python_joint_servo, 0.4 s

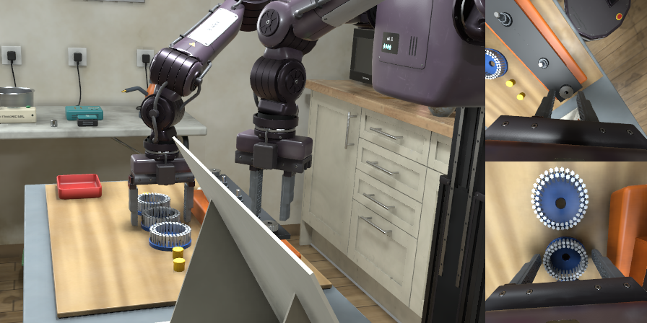R joints 90 4 -123 55 -61 18 56, 586 -67 29, 0 0 -100, -100 1 0, 92. L joints 114 35 -131 107 -60 12 -156, 464 179 120, -1 0 -100, -72 69 0, 38. Torso joints 787. Base. Camera 828 1040 435, -33 -91 -25, -94 33 5
right.servo_j([1.565, 0.065, -2.155, 0.957, -1.071, 0.316, 0.986])
right.gripper.move(0.092)
left.servo_j([1.996, 0.603, -2.279, 1.864, -1.041, 0.207, -2.717])
left.gripper.move(0.038)
torso.move(0.787)
base.move(0.000, 0.000, 0.000)

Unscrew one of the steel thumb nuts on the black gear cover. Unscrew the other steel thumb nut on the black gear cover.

right.servo_j([1.668, 0.131, -2.118, 1.100, -1.125, 0.317, 1.076])
left.servo_j([1.994, 0.603, -2.280, 1.865, -1.039, 0.204, -2.716])
torso.move(0.788)
